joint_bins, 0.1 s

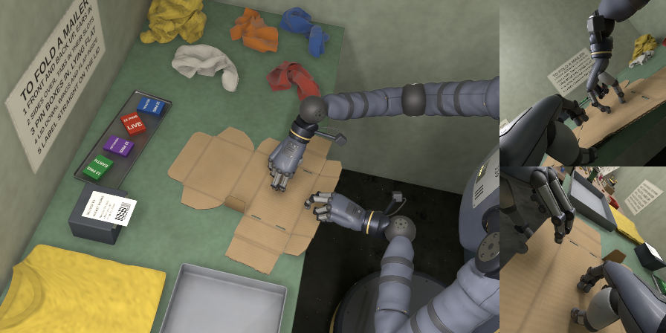R joints 45 21 -50 82 66 -69 -37, 547 -32 17, 1 -2 -100, 23 97 -1, 33, tips 14 23 124, 23 70 125, 6 72 125, -10 40 65, -22 39 59. L joints 20 29 -77 121 -51 -80 82, 439 42 46, 66 -3 -75, -75 3 -66, 44, tips 15 -13 125, 24 -72 126, 6 -72 125, -10 -40 67, -21 -39 59. Torso joints 690. Base. Camera 397 848 1246, 17 -58 -80, -92 -38 7

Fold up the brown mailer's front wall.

128 128 128 128 128 128 128 91 128 128 128 128 128 128 128 128 128 128 128 128 128 128 128 133 127 134 130 142 128 120 74 128 127 128 128 128 128 128 128 128 128 128 128 128 128 128 128 128 128 128
